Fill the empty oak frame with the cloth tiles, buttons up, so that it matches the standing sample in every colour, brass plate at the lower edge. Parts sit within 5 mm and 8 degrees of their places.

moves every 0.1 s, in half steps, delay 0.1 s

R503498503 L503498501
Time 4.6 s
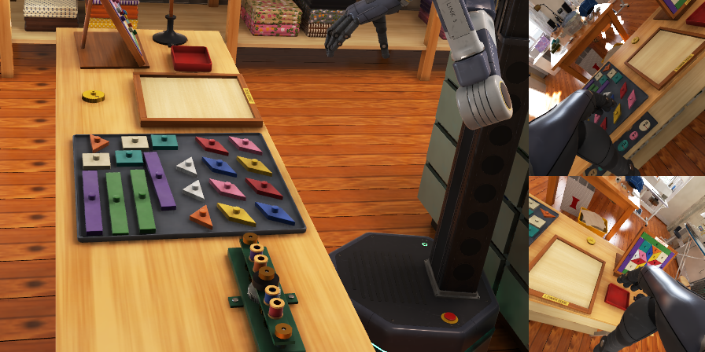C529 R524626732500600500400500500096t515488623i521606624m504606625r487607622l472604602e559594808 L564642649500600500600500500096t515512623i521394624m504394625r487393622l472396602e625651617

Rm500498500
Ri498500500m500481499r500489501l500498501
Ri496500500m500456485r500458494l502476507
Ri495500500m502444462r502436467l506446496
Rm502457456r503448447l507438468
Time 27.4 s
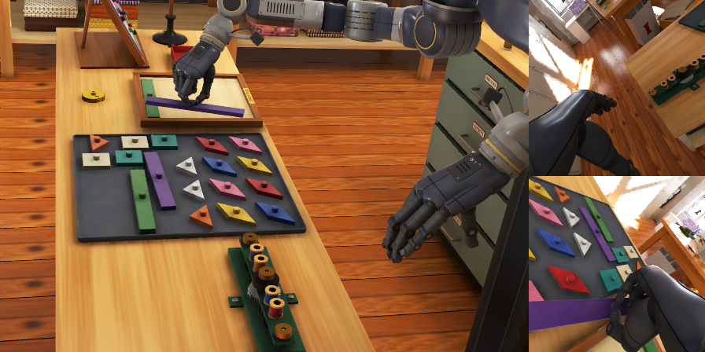C529 R481688665496600494440493421002t517533606i519557608m507544566r490541559l478540553e573638688 L567642472500600500598500521096t515512623i521394624m504394625r487393622l472396602e634651453

R528520556502464499500
R520528536502470499500
R509528516502480499500
R506520504502488499500
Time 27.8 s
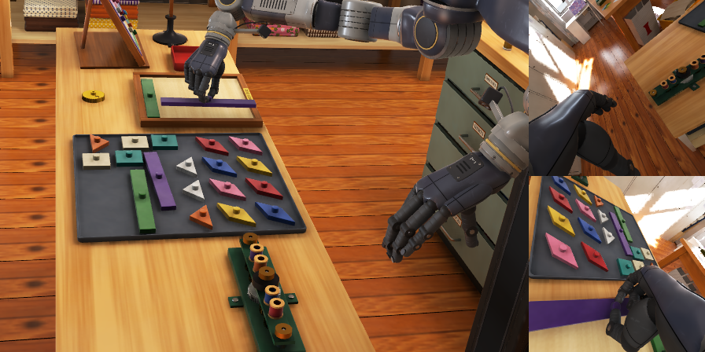C529 R487692678497600494461493408002t517533606i519557608m507544566r490541559l478540553e568638686 L567642472500600500598500521096t515512623i521394624m504394625r487393622l472396602e634651453

hold
R502500499
hold
hold
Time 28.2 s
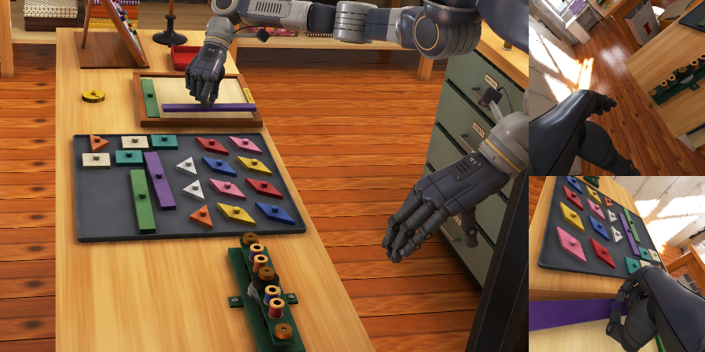C529 R487695678498600494466494406002t517533606i519557608m507544566r490541559l478540553e566638685 L567642472500600500598500521096t515512623i521394624m504394625r487393622l472396602e634651453

hold
hold
R501498497
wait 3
R501504504499504496500
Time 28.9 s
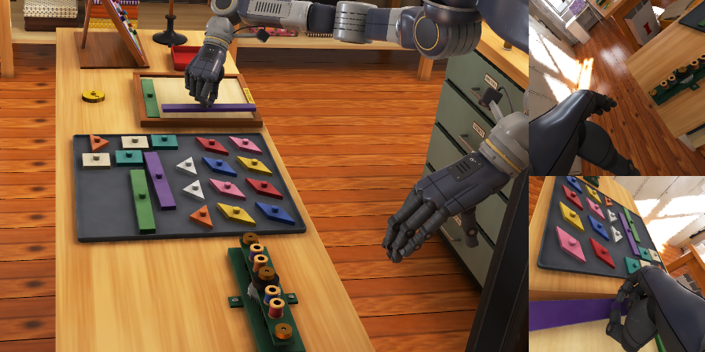C529 R487695678498600495466494406002t517533606i519557608m507544566r490541559l478540553e566638685 L567642472500600500598500521096t515512623i521394624m504394625r487393622l472396602e634651453

R501508508500506494500
R500510506501504496500
R501510502
R501508497499500498500
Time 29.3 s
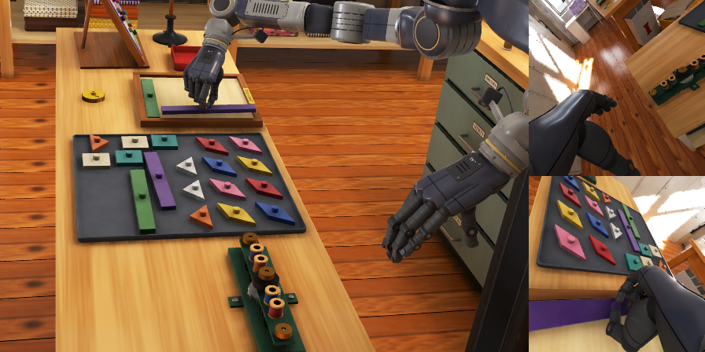C529 R487696679501600494463495407002t517533606i519557608m507544566r490541559l478540553e565639684 L567642472500600500598500521096t515512623i521394624m504394625r487393622l472396602e634651453

R499504498
R497502499
R497500499
R499502498501500502500
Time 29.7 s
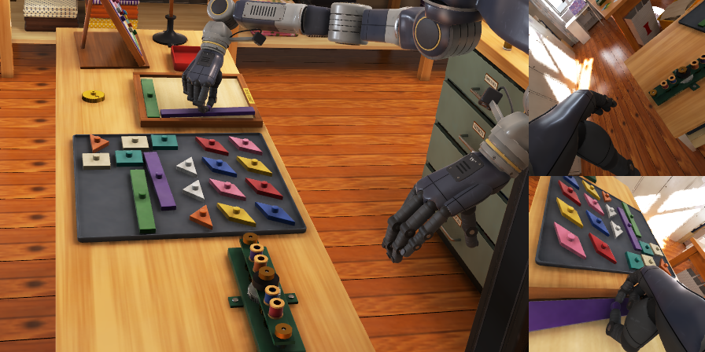C529 R487698679502600494463495407002t517533606i519557608m507544566r490541559l478540553e563639683 L567642472500600500598500521096t515512623i521394624m504394625r487393622l472396602e634651453

R502504499499500504500
R503506497
R504504494499502504500
R506504494
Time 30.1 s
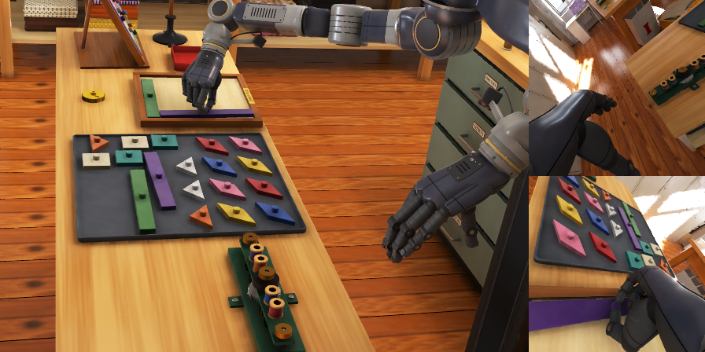C529 R486699679500600494463494407002t517533606i519557608m507544566r490541559l478540553e564640683 L567642472500600500598500521096t515512623i521394624m504394625r487393622l472396602e634651453

R507502496500502500500t501502499i500497499m500500499r500501499
R505500496500502500500t500501500i500499500m500500499r500500499
Rt500499500i500501500m500500501r500499500
Rt500497500i500502499m500500501r500499501
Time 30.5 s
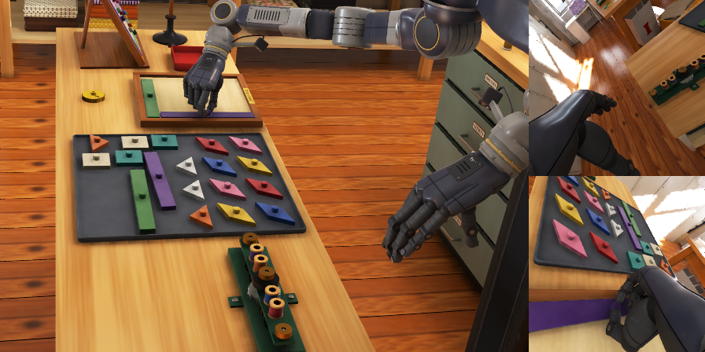C529 R487700678498600494461494408003t517533607i518558608m507544565r490542558l478540553e566641684 L567642472500600500598500521096t515512623i521394624m504394625r487393622l472396602e634651453

Rt500497501i500503500
Rt500498500i500502500
R502498499t500496500i500504500
R502488499e499488504
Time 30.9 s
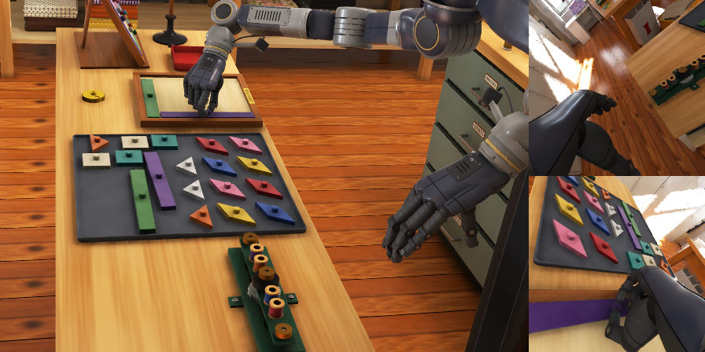C529 R487700677499600494461494408007t517531607i518561608m507544566r490541559l478540553e566641684 L567642472500600500598500521096t515512623i521394624m504394625r487393622l472396602e634651453

R501476497t500498500i499503500m500500501r500500501l500500501
R499460490500502500500t500501500m500499504r500500502l500499502
R495450477500506500500m500500506l501498503
R488458449500510500500m500500506r500500502l501498503
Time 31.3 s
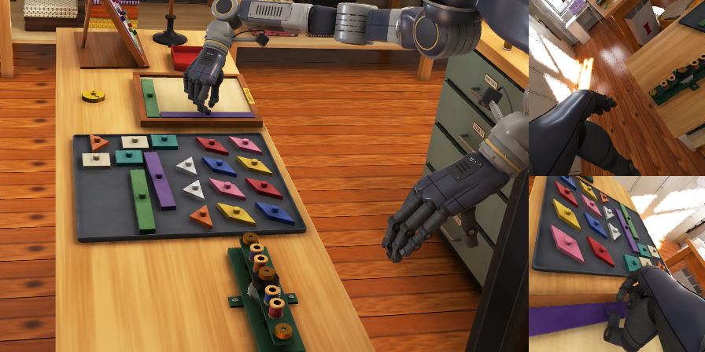C529 R487695677499600494461494408011t517528607i518564608m507544568r490541560l478540554e567639686 L567642472500600500598500521096t515512623i521394624m504394625r487393622l472396602e634651453

R479474423500512500500r500500502e505500503
R474488405500512500500r500500502l500500502e499500498
R473494402501512502500r500500502e490502495
R475498401501512502500r500500502e484506490
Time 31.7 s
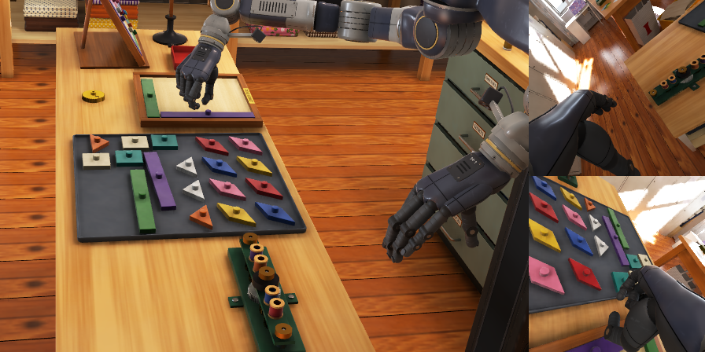C529 R482689661498600494453494412010t517529607i518564608m507544573r490541563l479538557e568638686 L567642472500600500598500521096t515512623i521394624m504394625r487393622l472396602e634651453

R475498401498512501500m499500501r500500502l500500501e477504486
R473498402498512501500r500500502e469500483
R473500402501512502500l500501501e464496480
R475498401501512502500e461496477
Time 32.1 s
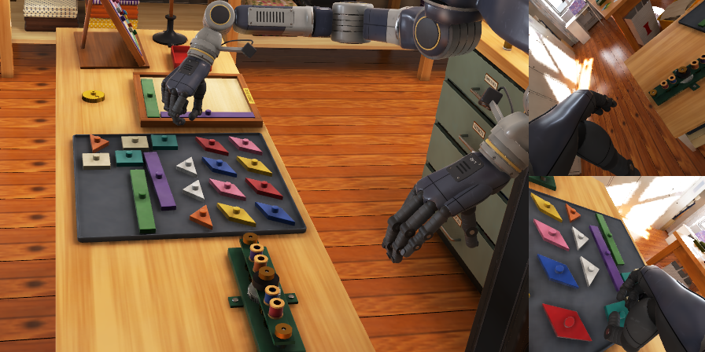C529 R476689640498600494445494416010t517529607i518564608m506544574r490541565l478538559e564638684 L567642472500600500598500521096t515512623i521394624m504394625r487393622l472396602e634651453

R475498401501512502500e458492474
R473498404501512502500e452488469
R473498404498512501500e448486462
R475498401498512501500e449484458
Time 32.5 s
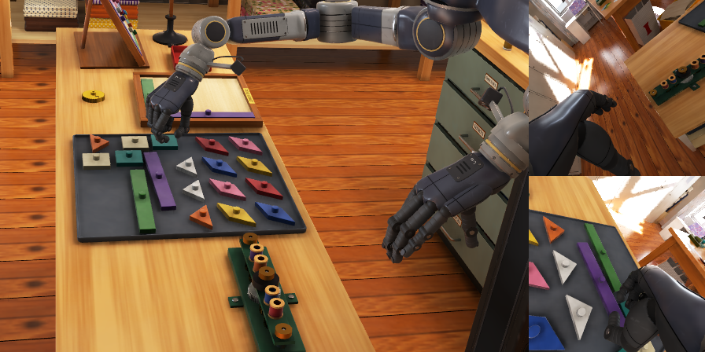C529 R470689618497600496438494422010t517529607i518564608m506544574r490541566l478539559e554636678 L567642472500600500598500521096t515512623i521394624m504394625r487393622l472396602e634651453

R473498404501512502500e446484450
R474500405501512502500e446488444
R477502409501512502500e450488441
R480512424501512502500e460492446
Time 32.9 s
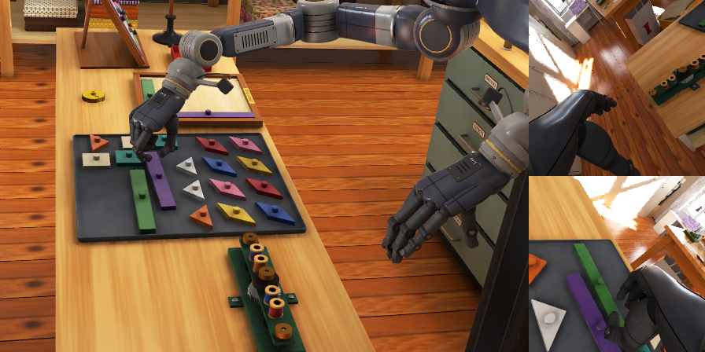C529 R464689596496600496431494428010t517529607i518564608m506544574r490541566l478539559e542633667 L567642472500600500598500521096t515512623i521394624m504394625r487393622l472396602e634651453

R484524444498512501500e471500455
R492532469498510501500
R498530488501506502500
R501516497
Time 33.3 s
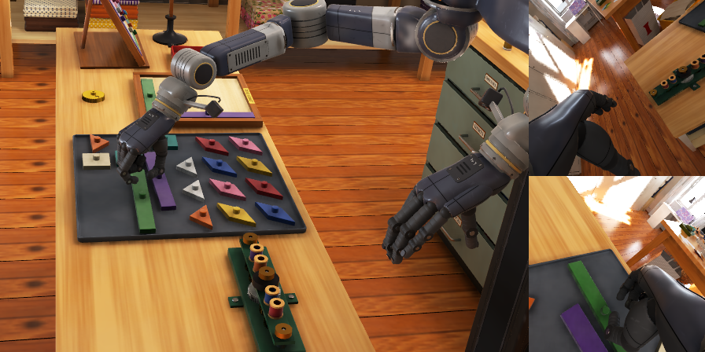C529 R460694583496600496425494434010t517529607i518564608m506544574r490541566l478539559e536632657 L567642472500600500598500521096t515512623i521394624m504394625r487393622l472396602e634651453

hold
R503500501
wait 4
R503498503
hold
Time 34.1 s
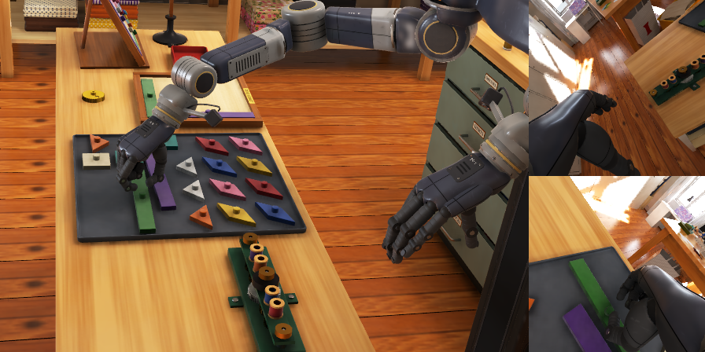C529 R460696583495600496425494434010t517529607i518564608m506544574r490541566l478539559e536633657 L567642472500600500598500521096t515512623i521394624m504394625r487393622l472396602e634651453

hold
hold
R501514502
R501528502
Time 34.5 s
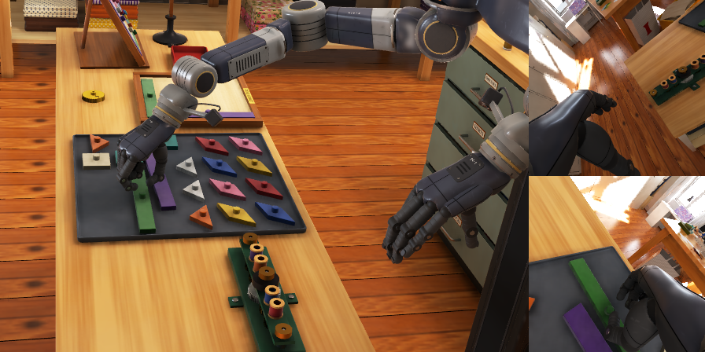C529 R460697583495600496425494434010t517529607i518564608m506544574r490541566l478539559e536633657 L567642472500600500598500521096t515512623i521394624m504394625r487393622l472396602e634651453

R503528501
R503518501
R503508501500502500500
hold
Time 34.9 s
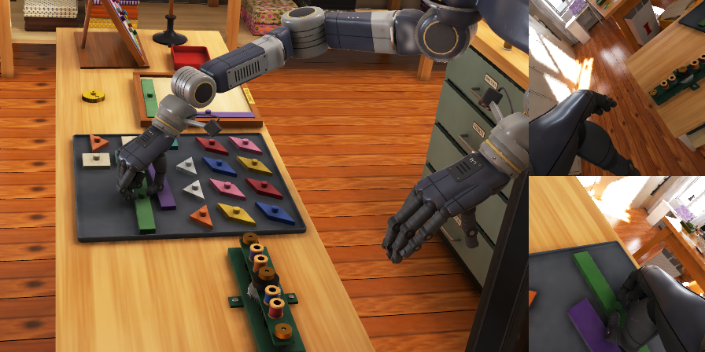C529 R460702583495600496425494435010t517529606i518564608m506544574r490541566l478539559e536637656 L567642472500600500598500521096t515512623i521394624m504394625r487393622l472396602e634651453

hold
Rt500504500i500495499
Rt500505501i501495500
Rt500505500i501495500
Ri500495500
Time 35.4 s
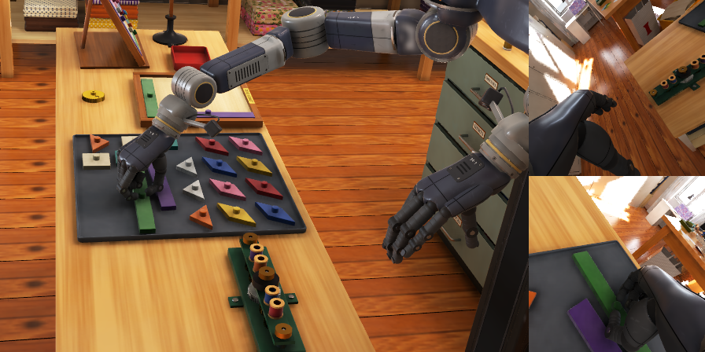C529 R460702583496600496424494435006t517532606i518561608m506544574r490541566l478539559e536637656 L567642472500600500598500521096t515512623i521394624m504394625r487393622l472396602e634651453

Rt500497500i500495500
Rt500498499i500498498m500500499
Rt501501499i501498498m500500497r500500497l501500498
R503488501
R503470503t500504499i500497499m500500497l501500497
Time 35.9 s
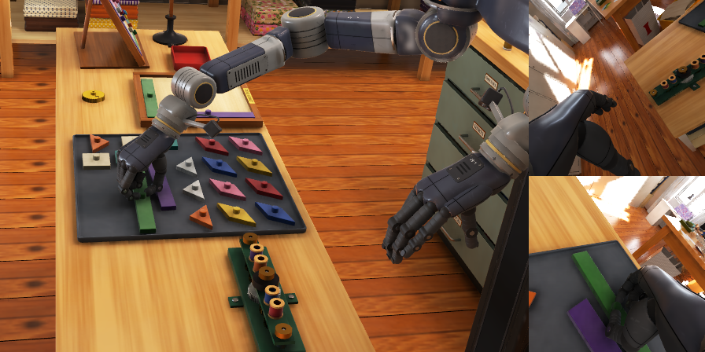C529 R460702583496600496424494435003t518532606i519558607m506544572r490541565l479539558e536637656 L567642472500600500598500521096t515512623i521394624m504394625r487393622l472396602e634651453

R502448508t500503499m500500497r500500497e500472513
R508436518m500500497l500500498e505464523
R518446551i501496499m500500497r500500497l500500498e523474545
R530464581m500500497r500500497l500501498e542486564
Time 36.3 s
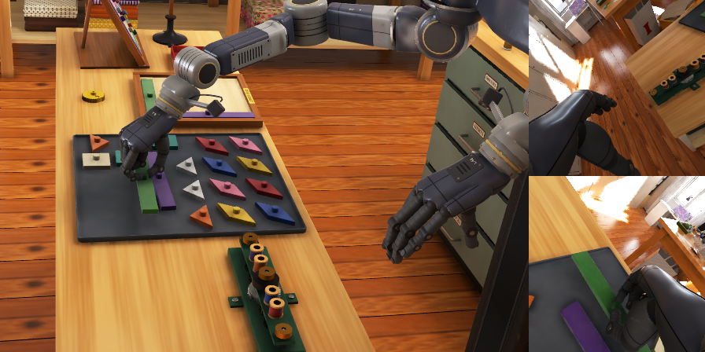C529 R461691586495600496424494435002t518534606i518558608m506544569r490541561l479539555e537631659 L567642472500600500598500521096t515512623i521394624m504394625r487393622l472396602e634651453

R535482598e554500569
R537494602e561504567
R537500602m500501499r499501499l500501499e566508561
R537500602e568512554
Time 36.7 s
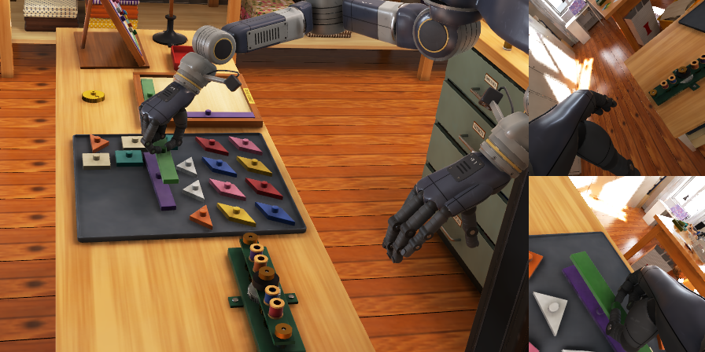C529 R468688607495600496424494435002t518534606i519558608m506544566r490541559l479540554e548630674 L567642472500600500598500521096t515512623i521394624m504394625r487393622l472396602e634651453

R537498602e568512548
R539500601e568512541
R537500602e568514535
R537498602e564514528
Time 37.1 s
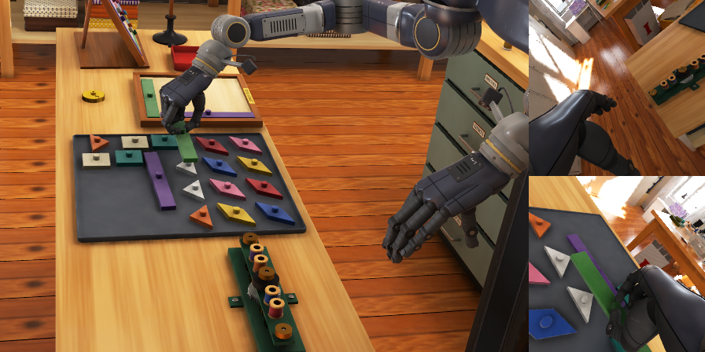C529 R476688630495600496424494435003t518534606i519558608m506545566r490541558l478541553e564632685 L567642472500600500598500521096t515512623i521394624m504394625r487393622l472396602e634651453

R537498602499502498500e560512523
R536500600e559510519
R537500602e553508515
R537498602e550506511
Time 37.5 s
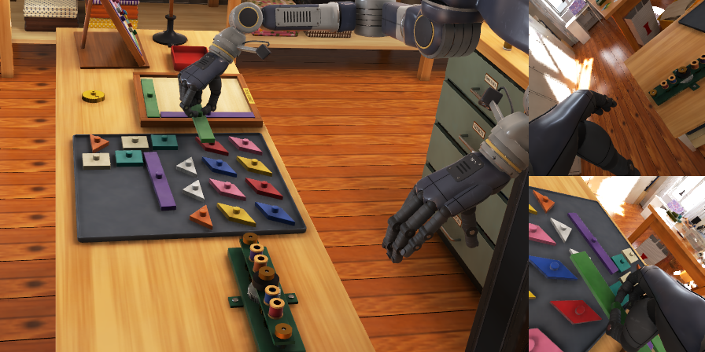C529 R484688652495600496424494436003t518534606i519558608m506545566r490541558l478541553e578635691 L567642472500600500598500521096t515512623i521394624m504394625r487393622l472396602e634651453

R537498602e542506507
R539500601e537508505
R537500602e531500505
R536500600
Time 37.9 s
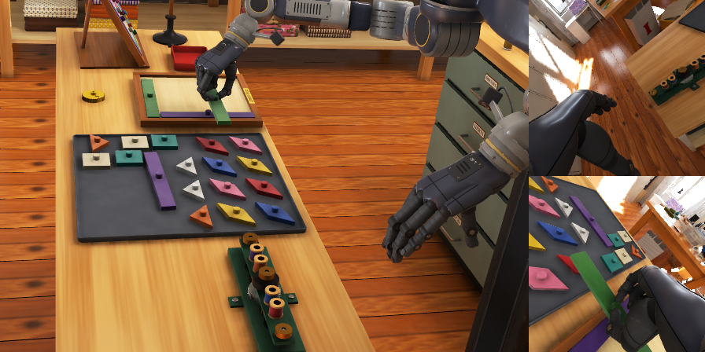C529 R492688675495600496424494436003t518534606i519558608m506545566r490541558l478541553e588637693 L567642472500600500598500521096t515512623i521394624m504394625r487393622l472396602e634651453

R537496602
R538498599
R535500598500502500500e501492502
R534502594e492488502
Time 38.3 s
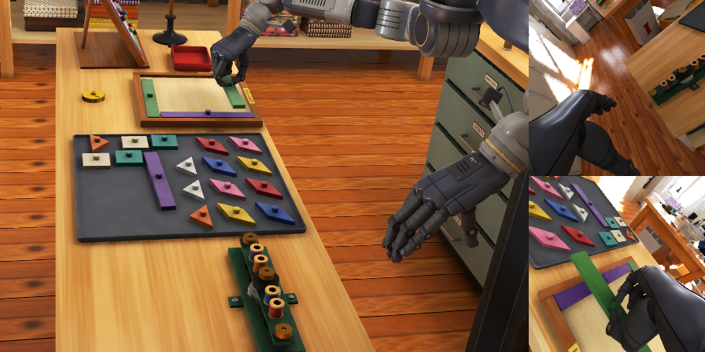C529 R499688697495600495424494436003t518534606i519558608m506545566r490541558l478541553e592637693 L567642472500600500598500521096t515512623i521394624m504394625r487393622l472396602e634651453

R529512579e485496499
R523524558e482504495
R513530534e484506495
R507528515e489504497
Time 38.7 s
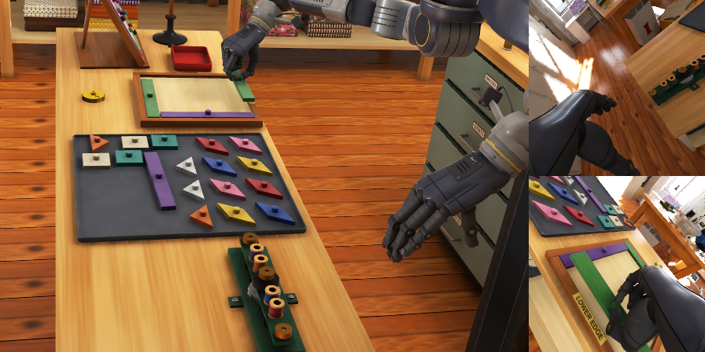C529 R505693713495600495423493436003t518534606i519558608m506545566r490541558l478541553e588637693 L567642472500600500598500521096t515512623i521394624m504394625r487393622l472396602e634651453

R503516503e497504497
hold
hold
hold
hold
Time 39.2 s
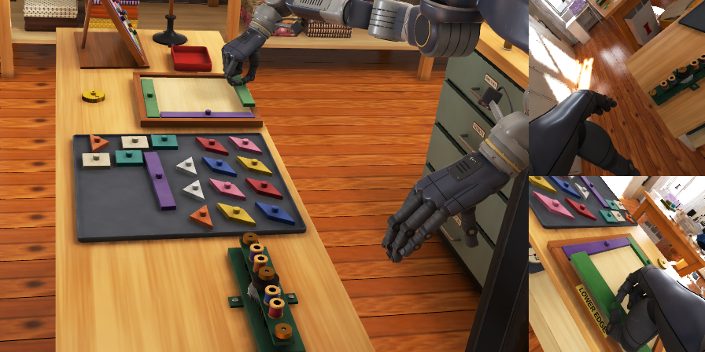C529 R505695714495600496423494436003t518534606i519558608m506545566r490541558l478541553e587638693 L567642472500600500598500521096t515512623i521394624m504394625r487393622l472396602e634651453

hold
R501498497
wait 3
R497500499503502503500
R494502500506504504500
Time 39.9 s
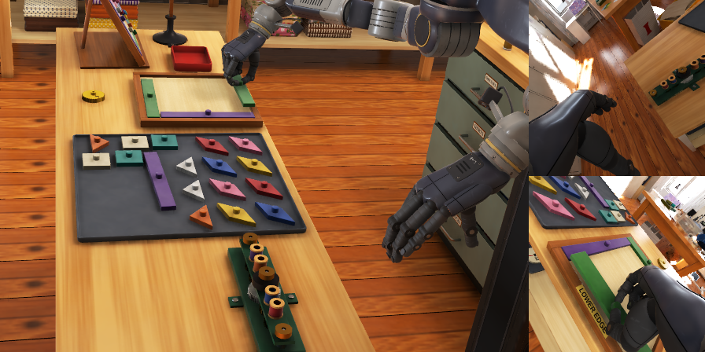C529 R505695714495600496423494437003t518534606i519558608m506545566r490541558l478541553e588638693 L567642472500600500598500521096t515512623i521394624m504394625r487393622l472396602e634651453

R496506499505502503500
R499508498
R501508497502500499500
R503506497
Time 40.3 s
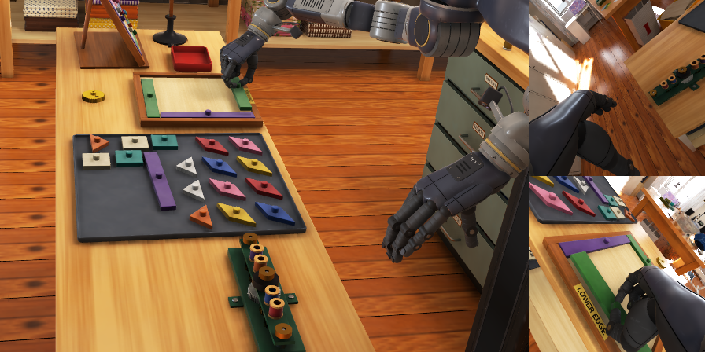C529 R504697714494600499422495437003t518534606i519558608m506545566r490541558l478541553e589639693 L567642472500600500598500521096t515512623i521394624m504394625r487393622l472396602e634651453

R504502494
R504500494
R503502497498500501500
R502506499
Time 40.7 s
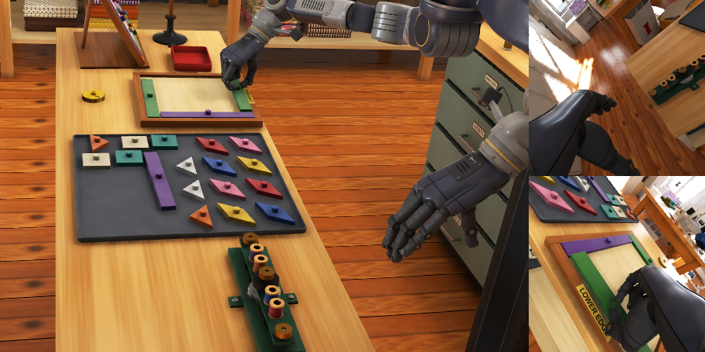C529 R504698713494600499422495437003t518534606i519558608m506545566r490541558l478541553e589639693 L567642472500600500598500521096t515512623i521394624m504394625r487393622l472396602e634651453

R503506501496500499500
R505504503496502499500
R507502502
R507502502t500502499i500497498
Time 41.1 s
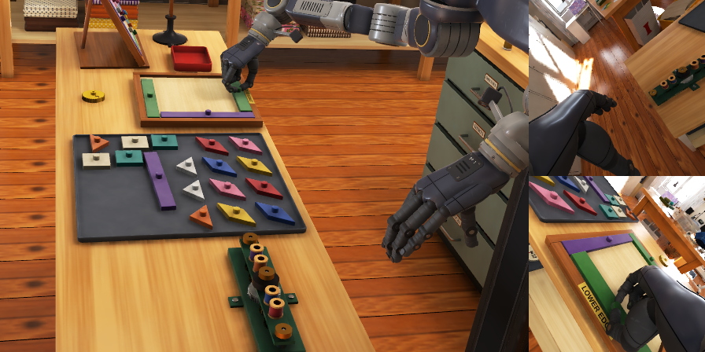C529 R504699713494600497422493438003t518534606i519558608m506545566r490541558l478541553e588640692 L567642472500600500598500521096t515512623i521394624m504394625r487393622l472396602e634651453

R505500503t500501500i500499500
Rt500499500i500501500
Rt500497500i500502500
Rt500497500i500502500
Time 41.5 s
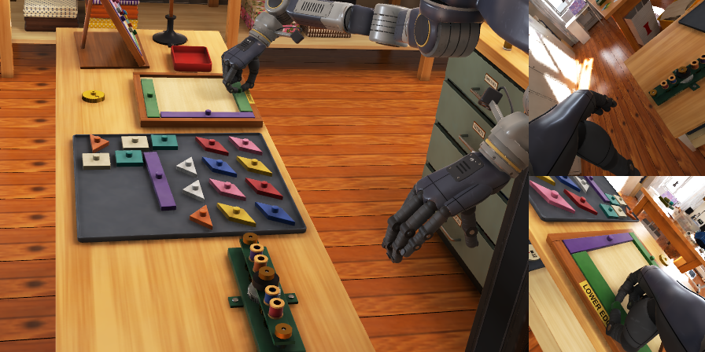C529 R505700714494600497422493438004t518533606i518559609m506545566r490541558l478541553e589641692 L567642472500600500598500521096t515512623i521394624m504394625r487393622l472396602e634651453

hold
R502496499t500497500i500503500
R502486499t500499500
R501472496t500499500i500504500m500500501r500500501l500500501
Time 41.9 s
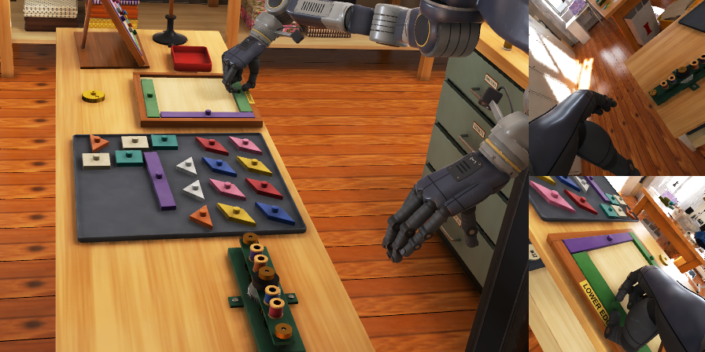C529 R505699714494600497422494438009t518530606i518562609m506545566r490541558l478541553e589640692 L567642472500600500598500521096t515512623i521394624m504394625r487393622l472396602e634651453

R497458484500498500500i499502499m500499504r500499504l501498503
R492452467500494500500m500500506l500499504
R481462439500490500500m500500506r500499504l500500503e504486505
R471478415500486500500m500500505r500500504l500500503e499490503
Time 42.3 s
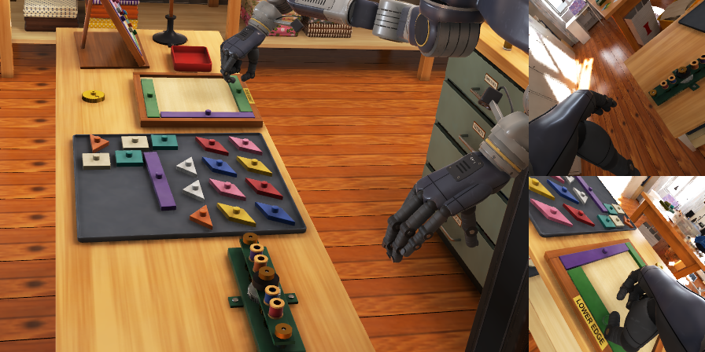C529 R503690706495600497424494435010t518529606i518565608m506544571r490540562l478540557e591637693 L567642472500600500598500521096t515512623i521394624m504394625r487393622l472396602e634651453

R466492402500486500500m500500502r500500502e491500499
R465496398498486501500m500500502r500500502e486504496
R467498397498486501500m500500501
R468500399500486500500r500500501l501500501
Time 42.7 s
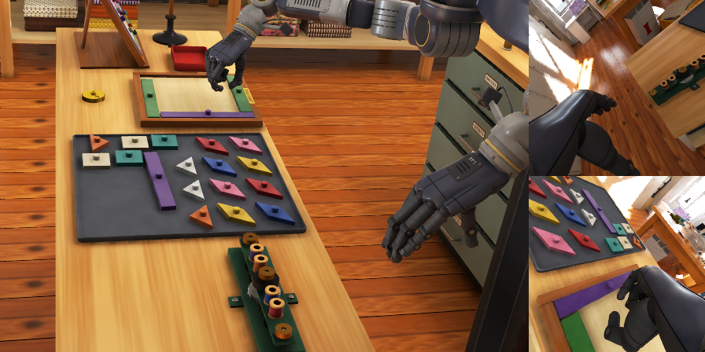C529 R496689687495600496431494428010t518529606i518565608m506544573r490540565l478540559e589637693 L567642472500600500598500521096t515512623i521394624m504394625r487393622l472396602e634651453

R465498398500486500500r500500501
R465498398500486500500l501499501e459498490
R466498400498486501500e457496489
R466498400498488501500e449498485
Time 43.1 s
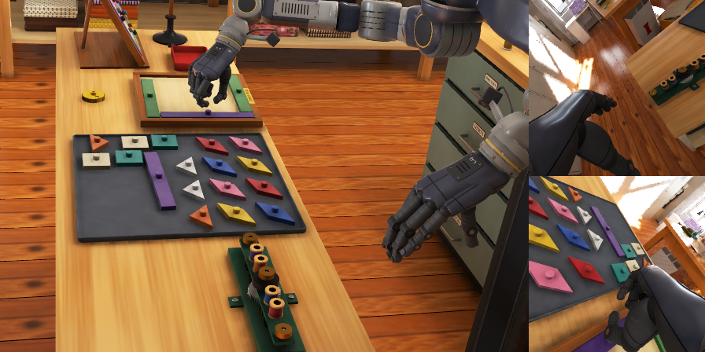C529 R488689665496600496439494421010t518529606i518565608m506544574r490540566l479539560e581638691 L567642472500600500598500521096t515512623i521394624m504394625r487393622l472396602e634651453

R466498400500488500500e445500480
R466498400500486500500e440498475
R465498398501486502500e438498471
R465498398501486502500e437498466
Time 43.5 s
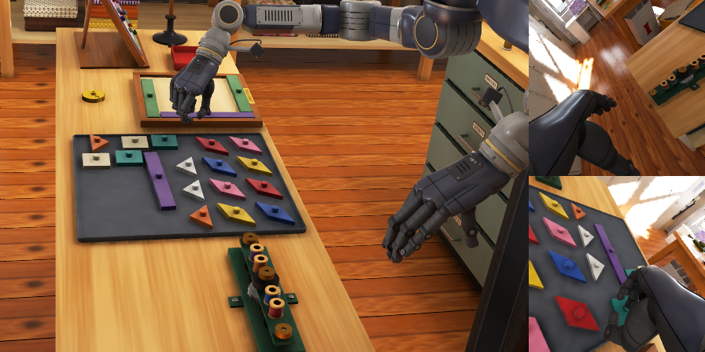C529 R480689642497600495447494415010t518529606i518565608m506544574r490540566l479539560e569637687 L567642472500600500598500521096t515512623i521394624m504394625r487393622l472396602e634651453

R466498400498486501500e435496460
R466498400498486501500
R466498402500486500500
R468502405500488500500
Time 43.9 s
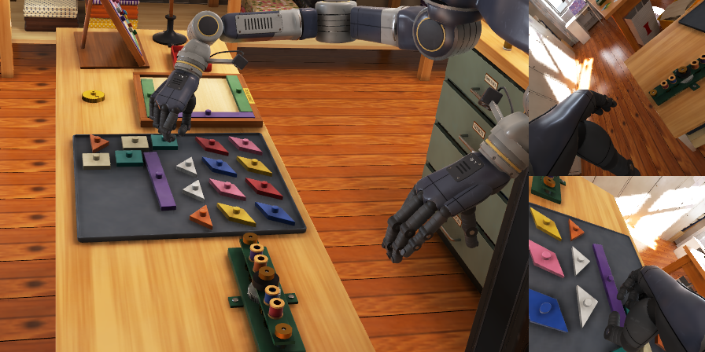C529 R472689620498600494457494410010t518529606i518565608m506544574r490540566l479539560e555636678 L567642472500600500598500521096t515512623i521394624m504394625r487393622l472396602e634651453

R474512418501488502500e447500446
R480524437501488502500e459506450
R488530464498490501500e475514462
R497532484498492501500
